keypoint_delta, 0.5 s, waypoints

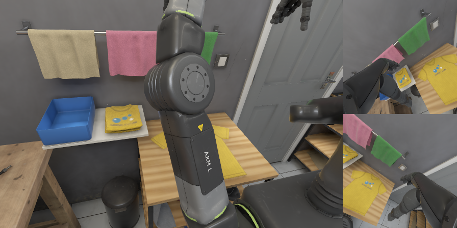R 363 64 604, 0 100 0, -25 0 97, 96, tips 15 -12 123, 21 106 124, 4 106 125, -13 107 122, -28 104 102. L 41 97 569, 0 100 0, 25 0 -97, 96, tips 15 12 123, 21 -106 124, 4 -106 125, -13 -107 122, -28 -104 102. Base. Camera 731, 4 58 81, 100 -6 0

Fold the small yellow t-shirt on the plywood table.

R498519499499500505502500496t500507501i500493501m500492500r500492500l500495503 L500517497498500505500500496t500493501i500507501m500508500r500508500l500505503
